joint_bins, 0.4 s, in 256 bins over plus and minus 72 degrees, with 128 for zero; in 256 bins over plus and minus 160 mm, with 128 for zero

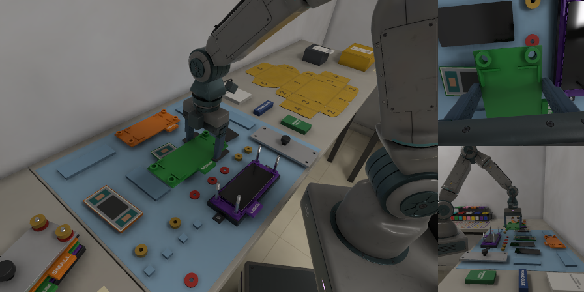R joints 2 22 -26 118 15 42 87, 456 -174 103, 1 0 -100, -83 56 -1, 87. Torso joints 471. Base. Camera 412 360 543, 0 -77 -63, -99 -7 9

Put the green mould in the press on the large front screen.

125 100 119 157 111 123 131 176 128 128 128 128
